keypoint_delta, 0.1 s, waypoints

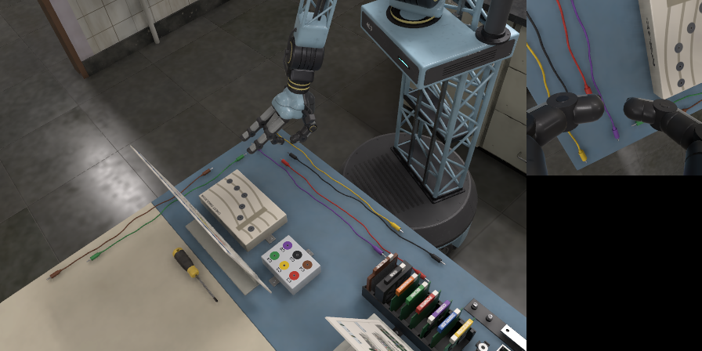R -65 1007 952, -26 94 -20, -89 -32 -32, 18, tips 0 -22 158, 30 122 159, 0 19 160, -30 122 159. Base. Camera 1157, -10 77 63, 99 13 0

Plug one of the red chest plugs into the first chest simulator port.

R503515496487498516497500514t500500500i500503497m500500500r500503497 B500500501
